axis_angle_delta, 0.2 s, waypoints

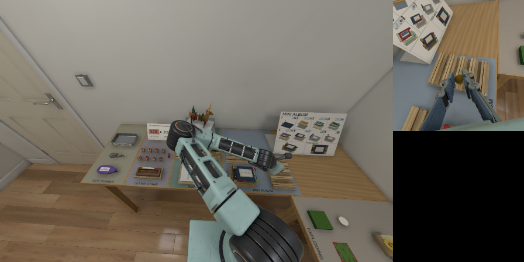R 401 -303 126, 29 -65 -70, -91 -40 0, 21. Base. Camera 1 139 787, 71 3 -71, 5 -100 0

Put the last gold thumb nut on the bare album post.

position: -1.7 9.9 -0.6; rotation: 0.36 0.57 0.74 0.8; gripper: 1.2
base: 0.0 0.0 0.0
